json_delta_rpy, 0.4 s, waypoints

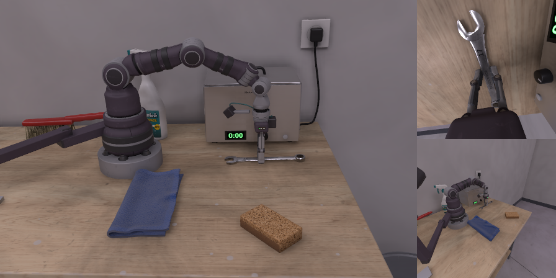R 239 256 17, 0 0 -100, -73 69 0, 17. Camera 871 -451 497, -70 58 -41, 66 75 -5

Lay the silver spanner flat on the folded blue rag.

{"arm": {"position": {"x": 0.2, "y": -2.3, "z": 39.9}, "rotation": {"roll": 0.0, "pitch": 0.0, "yaw": -0.7}, "grip": 0.00}}
